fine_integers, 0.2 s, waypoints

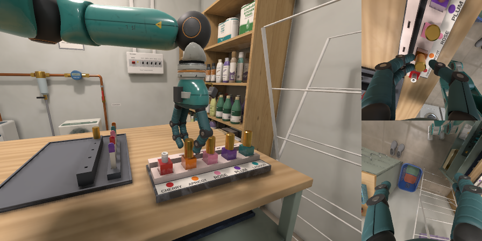R 330 -270 376, 0 0 -100, 0 100 0, 126, tips 0 -75 146, 12 74 147, -12 74 147. L 425 290 94, 0 1 -100, -14 -99 -1, 28, tips 0 23 145, 12 -22 147, -12 -22 146. Base. Head 45 14. Camera 174 66 237, 68 69 -25, 71 -70 0
32965,-27013,37612,25,-31394,16,12610,0,-7490,14558,1151,7369,14671,-1152,7369,14672,42515,29020,9417,-31278,2188,39,2769,0,2306,14544,1151,-2170,14662,-1152,-2176,14627,0,0,0,7918,2497

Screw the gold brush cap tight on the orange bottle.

32877,-26939,37686,15,-31429,-62,12610,0,-7487,14560,1151,7360,14675,-1151,7360,14675,42505,29026,9456,-30859,-5328,18,2751,0,2231,14543,1152,-2094,14660,-1152,-2099,14626,-7,14,3,7896,2503
